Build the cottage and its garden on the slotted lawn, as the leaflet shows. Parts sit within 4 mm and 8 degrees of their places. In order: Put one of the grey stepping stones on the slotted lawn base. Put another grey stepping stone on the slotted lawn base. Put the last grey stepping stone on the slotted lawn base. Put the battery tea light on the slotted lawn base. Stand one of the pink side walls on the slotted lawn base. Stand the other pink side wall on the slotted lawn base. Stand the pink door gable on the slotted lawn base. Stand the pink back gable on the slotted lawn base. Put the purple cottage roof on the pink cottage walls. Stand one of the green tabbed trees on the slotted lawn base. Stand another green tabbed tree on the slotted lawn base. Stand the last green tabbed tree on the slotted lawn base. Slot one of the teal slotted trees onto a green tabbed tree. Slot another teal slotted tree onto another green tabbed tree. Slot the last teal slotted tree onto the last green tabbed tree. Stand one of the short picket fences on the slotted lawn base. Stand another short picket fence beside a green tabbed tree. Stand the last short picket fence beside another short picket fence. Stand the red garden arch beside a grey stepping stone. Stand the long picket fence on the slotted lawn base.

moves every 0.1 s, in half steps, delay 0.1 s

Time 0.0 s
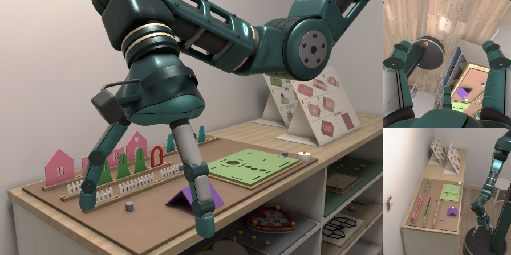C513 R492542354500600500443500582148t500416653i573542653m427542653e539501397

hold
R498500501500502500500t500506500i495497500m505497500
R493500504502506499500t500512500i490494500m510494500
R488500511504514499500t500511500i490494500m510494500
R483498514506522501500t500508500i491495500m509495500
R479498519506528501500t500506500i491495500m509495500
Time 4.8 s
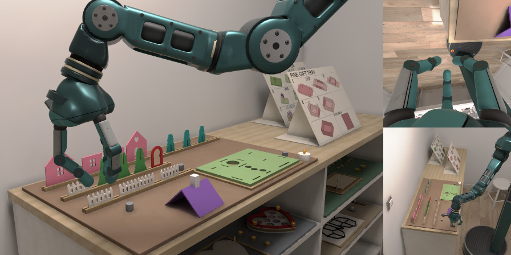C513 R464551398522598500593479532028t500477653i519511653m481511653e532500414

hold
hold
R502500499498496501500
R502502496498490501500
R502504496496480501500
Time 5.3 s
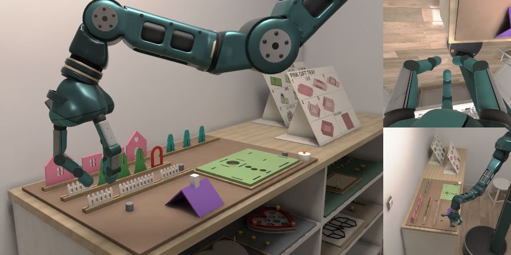C513 R464551398521598499593480532028t500477653i519511653m481511653e532500414

R503506493494472502500
R503506493492468503500
R503506491492464503500
R502506492493462504500
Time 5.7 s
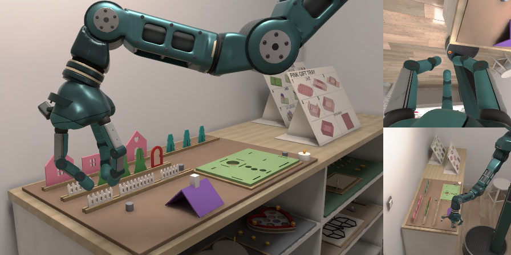C513 R464552397520598499585483550028t500477653i519511653m481511653e533501415

R502506492492462506500
R503508493493462507500
R504506495494462506500
R503506498494462506500
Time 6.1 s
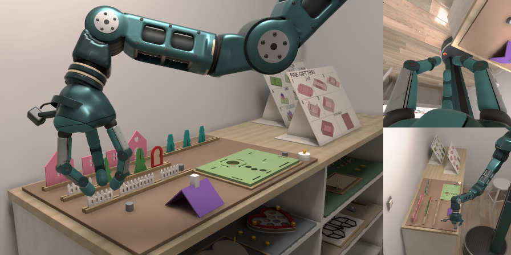C513 R464554395516599500568489572028t500477653i519511653m481511653e533501416

R502506499494462506500
R504506499496462508500
R504506499496462508500
R506506501496462508500
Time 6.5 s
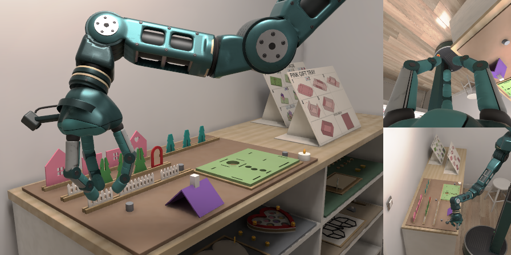C513 R465555395511599500546495589028t500477653i519511653m481511653e532501417

R505506504496462508500
R509508506497462507500
R510510508499462506500
R511508509499462506500
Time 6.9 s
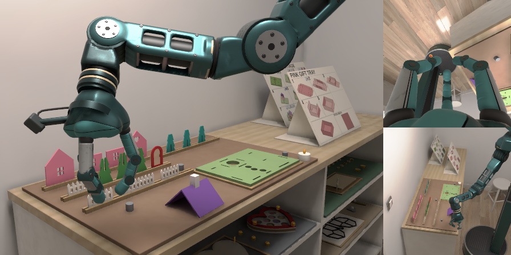C513 R466557395505600500519499598028t500477653i519511653m481511653e532501418

R511508509498462504500
R512508511499462503500
R513508513499462503500
R514510514499460503500
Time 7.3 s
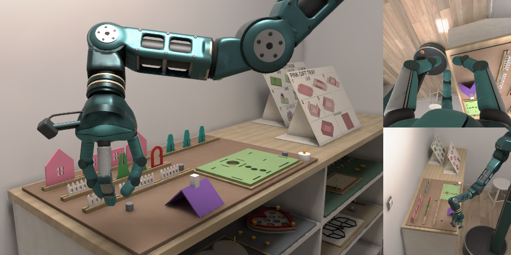C513 R468558397502600500494500600028t500477653i519511653m481511653e532500419

R516510516499460503500
R511510519501462504500
R506510520500464507500
R496512519502464511500
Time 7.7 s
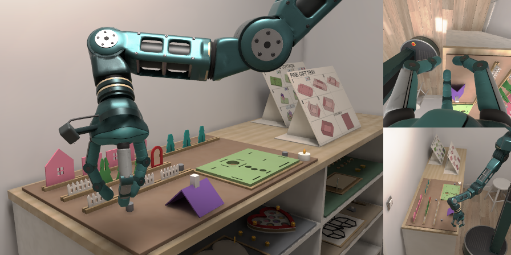C513 R471561401499600500462500593028t500477653i519511653m481511653e531500420

R490514521503464515500
R484514523504464517500
R481514525504466517500
R479512526506466516500
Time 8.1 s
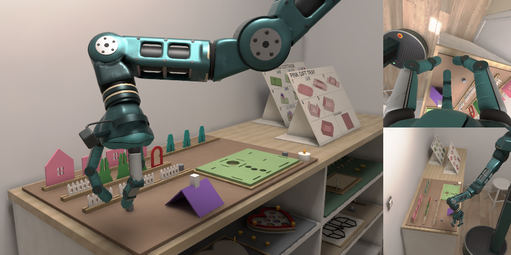C513 R469564405489599500439493579028t500477653i519511653m481511653e531500421

R482512527508466516500
R485512527510464515500
R488512529511464512500
R490508528509464510500
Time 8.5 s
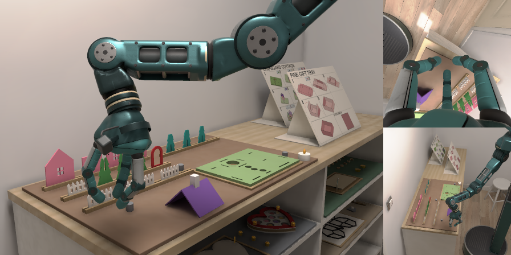C513 R465566411477597501423482561028t500477653i519511653m481511653e530499422

R492508527510464508500
R495510528512462507500
R496508529512462507500
R497508528512464504500
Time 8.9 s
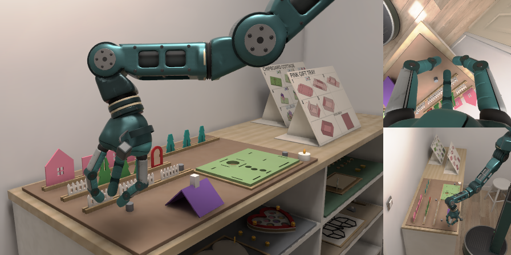C513 R463568416472596501412474539028t500477653i519511653m481511653e529498423

R500506529511464502500
R502506528512462499500
R505506528512462497500
R506504527511464495500
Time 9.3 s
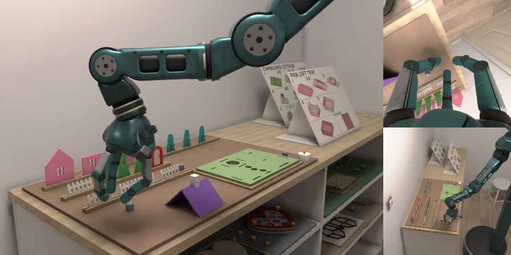C513 R463570423469595500405469507028t500477653i519511653m481511653e529498424

R509504528510464493500
R512504528510464493500
R513504527509464492500
R516504528509464489500
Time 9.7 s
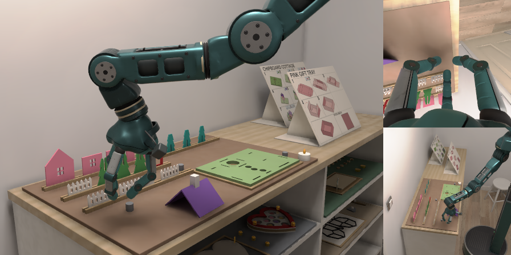C513 R465571429473596499406474479028t500477653i519511653m481511653e528497425

R518502527508464487500
R520500525509464484500
R520500525508466483500
R520500525506466484500
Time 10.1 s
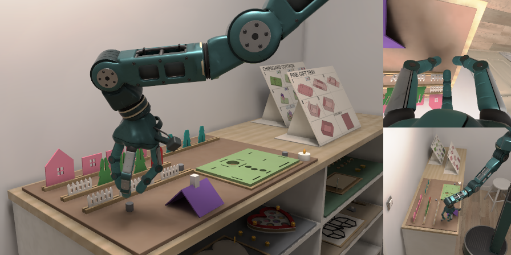C513 R469571435483599499413485453028t500477653i519511653m481511653e528496425

R520500525505466482500
R516500523504464485500
R507498524502464489500
R500502522502462492500
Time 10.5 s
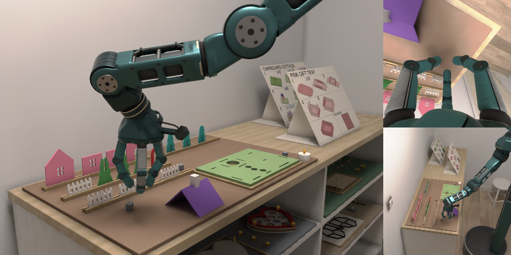C513 R473571440495600500427496432028t500477653i519511653m481511653e527495426

R491502518501462494500
R486502514501466497500
R485502513502472499500
R488502508501480502500
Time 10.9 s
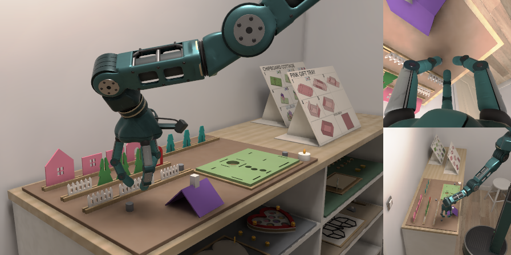C513 R472572444500600499448500415028t500477653i519511653m481511653e526494427

R493500504501486502500
R497500502
hold
hold
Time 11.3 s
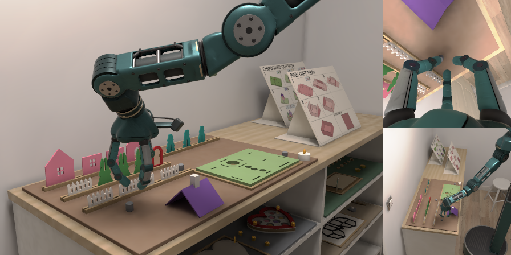C513 R471572446500600500458500409028t500477653i519511653m481511653e526494427

hold
R500496500500496500500
R500492500500492500500
R498496504500484500500
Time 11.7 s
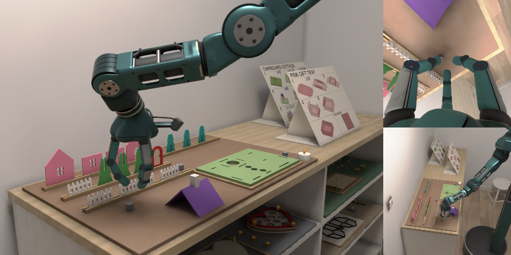C513 R470571446500600500459500409028t500477653i519511653m481511653e526494427

R496502505500476500500
R494506506500470500500
R493506507500466500500
R493508507500464500500
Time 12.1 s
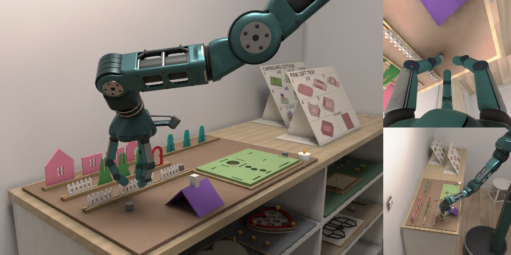C513 R469572447500600500477500403028t500477653i519511653m481511653e529497426

R493508507500464500500
R494508506500462500500
R493506507501462502500
R493508507501464502500
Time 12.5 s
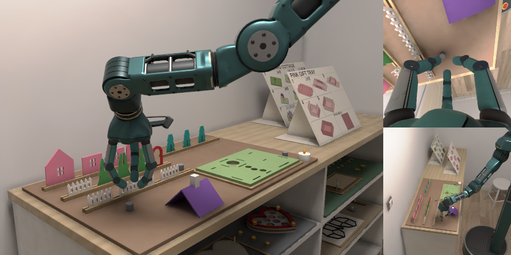C513 R468573448501600500504500400028t500477653i519511653m481511653e532501427

R493508507498464501500
R493510507498464501500
R493510507500464500500
R494508506500468500500
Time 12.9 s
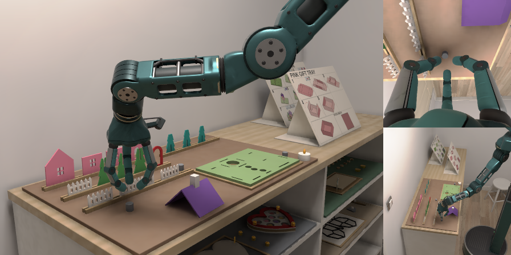C513 R466575450500600500531500405028t500477653i519511653m481511653e536504428

R495508503500474500500
R497508502501482502500
R497510502501490502500
R498510501
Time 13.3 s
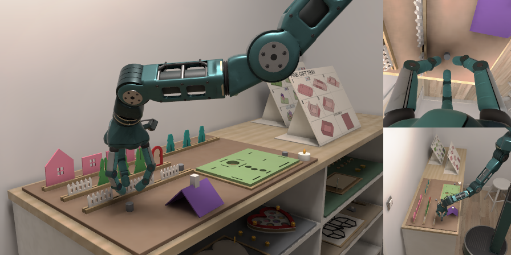C513 R465577451500600500547500412028t500477653i519511653m481511653e538505429

R500508500
R500506500
R500504500
hold
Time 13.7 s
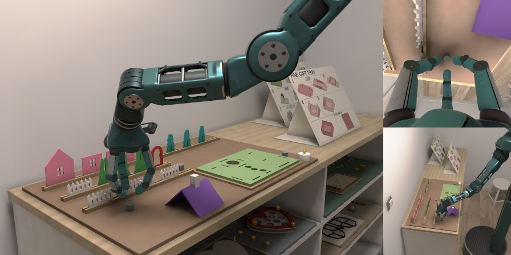C513 R465579451500600500547500412028t500477653i519511653m481511653e537505429

hold
R501506502
R501512502
R501520502
R500524500
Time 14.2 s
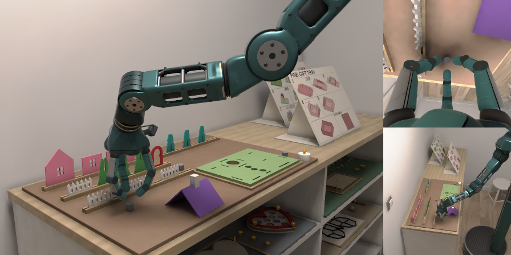C513 R465581451500600500548500412028t500477653i519511653m481511653e537505429

R502528499
R502526499t500503500i497498500m503498500
R500518500t500505500i495497500m505497500
R500510500t500505500
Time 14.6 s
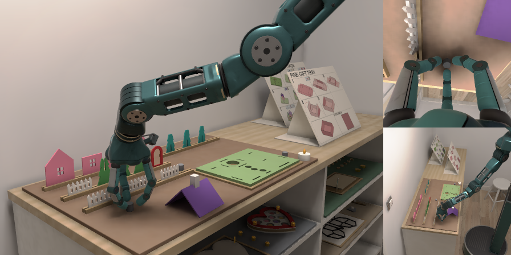C513 R465586451500600500548500412025t500479653i518510653m482510653e535503429

R500506500t500505500i495497500m505497500
Rt500505500i495497500m505497500
Rt500503500i498499500m502499500
Rt500507496i490494494m510494494
Rt500515491i480488486m520489486
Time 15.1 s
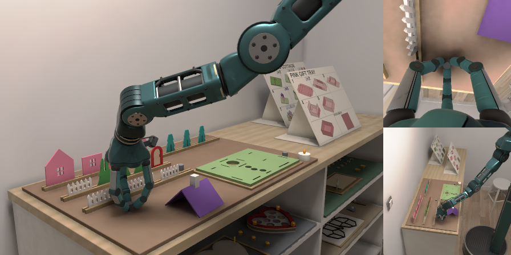C513 R465587451500600500547501412015t500484653i514508654m487508653e533502429

Rt500521487i474485480m526485480
R501498502
R502488503t500520489i475486482m525486482
R507478507499502498500
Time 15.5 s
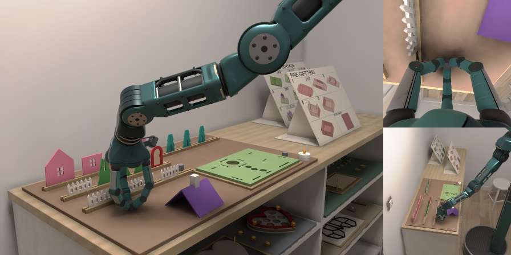C513 R465587451500600500547500412011t500485652i512507652m488507652e534502429

R524474518
R544472533499502498500
R566474547499504496500
R579474560499506496500
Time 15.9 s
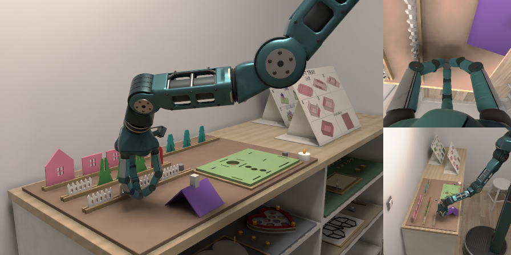C513 R472581456501600500546499411011t500485652i512507652m488507652e542508430

R584480567499506496500
R584484567499504496500
R584488567499504496500
R585490566501506494500
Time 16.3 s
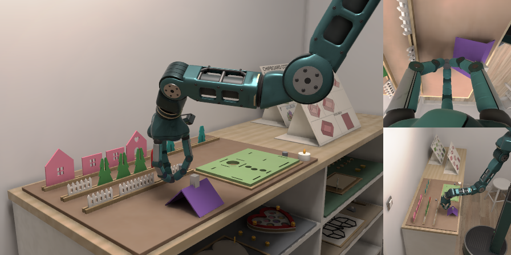C513 R490577470504600499543497410011t500485652i512507652m488507652e557516434

R585492566501506494500
R584492567499506496500
R585494568499506496500
R585498566501504494500
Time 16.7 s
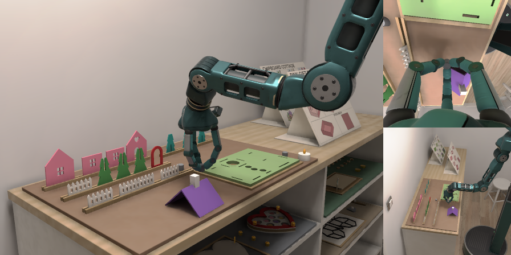C513 R509575484507600498538496408011t500485652i512507652m488507652e568520436

R585500566501504494500
R584500567501506494500
R585504568501506494500
R584508567499506496500
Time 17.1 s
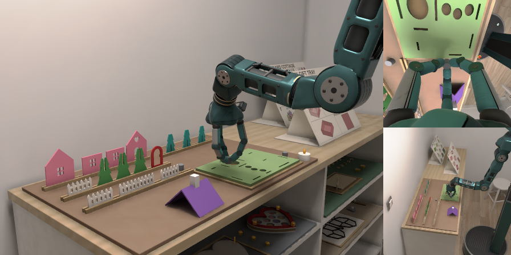C513 R527575498510599498535495406011t500485652i512507652m488507652e575522437

R576512560499504496500
R565516550499504496500
R542522534
R522524519502502499500
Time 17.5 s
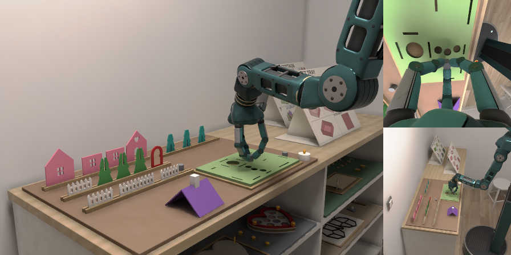C513 R543578509513599497531493405011t500485652i512507652m488507652e579522440

R509520506
R503512501502500499500
R500506500
R500504500
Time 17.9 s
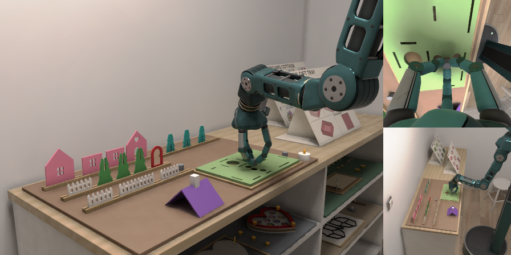C513 R545582511513599497531493405011t500485652i512507652m488507652e579522441

hold
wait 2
R501500497
R502504496
R505506497
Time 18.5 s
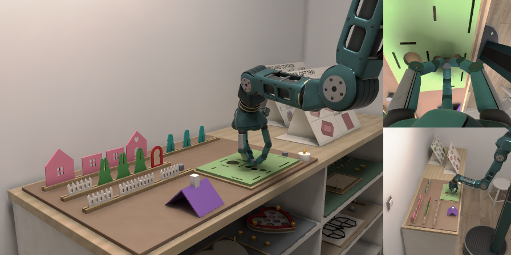C513 R545582511513599497531493405011t500485652i512507652m488507652e579522441

R503506498
R500504500
R500506500
R500508500
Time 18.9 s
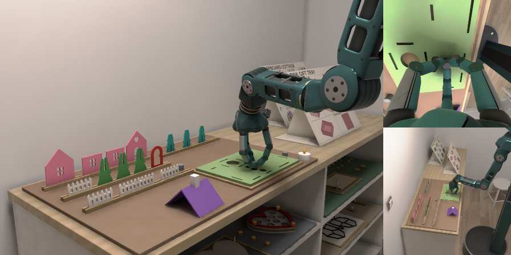C513 R545584510513599497531493405011t500485652i512507652m488507652e580522440

R500510500
R500508500
R500508500
R501508502
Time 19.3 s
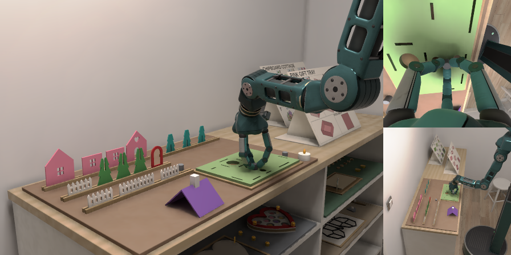C513 R545585510513599498531493405011t500485652i512507652m488507652e580522440

hold
hold
hold
R502502499t500510495i487492492m513492492
R502498499t500499500i499500500m501500500
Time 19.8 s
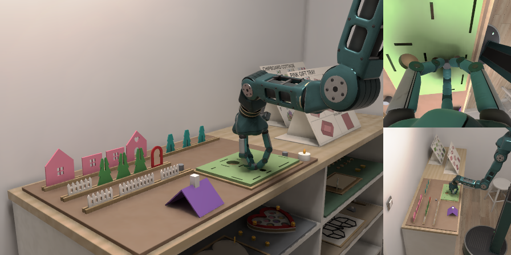C513 R545585510513599498531494405011t500485652i512507652m488507652e580522440

Ri501500500m499500500
Rt500499500i501501500m499501500
Rt500499499i501501499m499501499
Rt500498499i502501499m498501499
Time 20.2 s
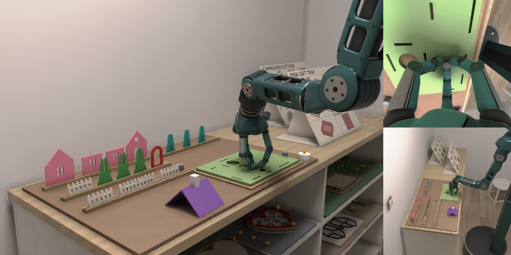C513 R545585510513599497531493405016t500483652i514508653m486508652e580522440

Rt500498500m498501500
hold
Ri502501501m498501501
hold
